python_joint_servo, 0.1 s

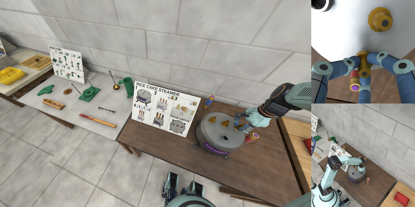R joints 16 13 110 4 48 -6, 410 -118 204, 0 1 -100, 98 -22 0, 16, tips 0 -13 146, 17 6 147, -13 11 147. Torso joints 225. Base. Camera 44 234 723, 56 20 -81, 34 -94 0
arm.servo_j([0.278, 0.230, 1.911, 0.074, 0.836, -0.101])
arm.gripper.move(0.016)
arm.move_thumb(0.000, -0.013, 0.146)
arm.move_index(0.017, 0.006, 0.147)
arm.move_middle(-0.013, 0.011, 0.147)
torso.move(0.225)
base.move(0.000, 0.000, 0.000)

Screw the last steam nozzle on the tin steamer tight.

arm.servo_j([0.273, 0.233, 1.906, 0.067, 0.842, 0.398])
arm.gripper.move(0.001)
arm.move_thumb(0.000, 0.007, 0.134)
arm.move_index(-0.013, -0.008, 0.127)
arm.move_middle(0.013, -0.008, 0.127)
